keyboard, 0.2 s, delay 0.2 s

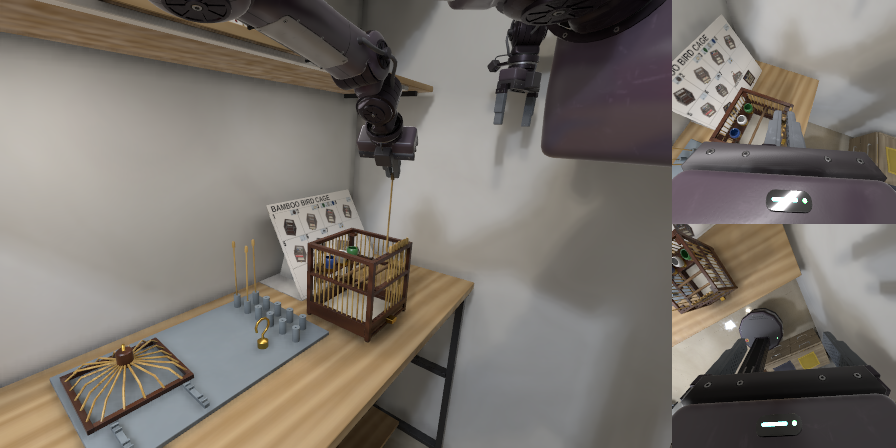R 461 -41 908, 0 100 0, 86 0 51, 110. L 130 83 742, 28 66 70, 93 0 -37, 7. Base. Camera 487, 1 27 96, 100 -4 0

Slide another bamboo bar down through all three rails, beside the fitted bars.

L> d1 f5 w2 x2
